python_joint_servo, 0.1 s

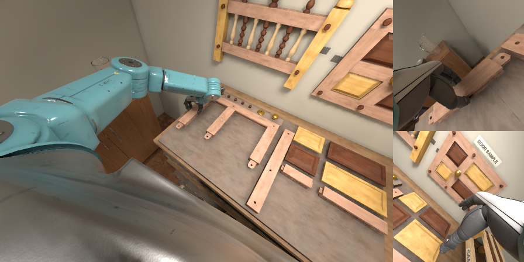R joints 74 90 -62 121 61 -58 45, 471 -423 286, 21 -2 -98, 97 -10 21, 96, tips 15 -12 123, 21 106 124, 4 106 125. L joints 79 30 -100 76 53 -94 133, 537 291 48, 0 -1 -100, -17 -99 0, 39, tips 15 -20 124, 20 -74 125, 4 -74 125. Torso joints 381. Base. Head 30 55. Camera 107 36 567, 50 28 -82, 49 -87 0
right.servo_j([1.284, 1.571, -1.089, 2.111, 1.066, -1.007, 0.784])
right.gripper.move(0.096)
right.move_thumb(0.015, -0.012, 0.123)
right.move_index(0.021, 0.106, 0.124)
right.move_middle(0.004, 0.106, 0.125)
left.servo_j([1.380, 0.527, -1.751, 1.329, 0.925, -1.642, 2.326])
left.gripper.move(0.039)
left.move_thumb(0.015, -0.020, 0.124)
left.move_index(0.020, -0.074, 0.125)
left.move_middle(0.004, -0.074, 0.125)
torso.move(0.381)
base.move(0.000, 0.000, 0.000)
head.move(0.515, 0.961)

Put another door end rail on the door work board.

right.servo_j([1.284, 1.570, -1.089, 2.110, 1.066, -1.007, 0.784])
left.servo_j([1.374, 0.519, -1.750, 1.312, 0.921, -1.634, 2.322])
left.gripper.move(0.024)
left.move_thumb(0.018, -0.052, 0.114)
left.move_index(0.020, -0.053, 0.120)
left.move_middle(0.005, -0.062, 0.122)
